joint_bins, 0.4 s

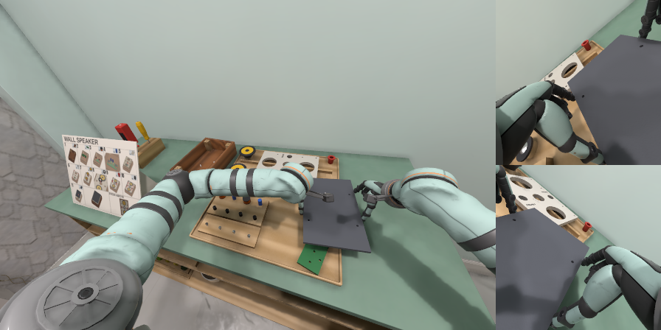R joints 71 31 -48 85 70 -78 66, 613 3 64, -9 21 -97, 94 35 -1, 59, tips 12 -8 103, 13 91 103, 6 36 63. L joints 65 52 -54 114 70 -109 127, 556 155 61, 4 -12 -99, -93 -36 0, 60, tips 10 10 103, 12 -90 103, 5 -37 63. Torso joints 162. Base. Head 34 29. Camera 194 52 525, 59 49 -64, 55 -83 -13

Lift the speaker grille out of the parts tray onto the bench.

117 156 145 115 147 145 89 141 125 128 127 128 127 128 128 128 128 158 74 117 65 119 135 110 194 130 128 127 129 129 129 128 128 128 128 128 128 128 128 128
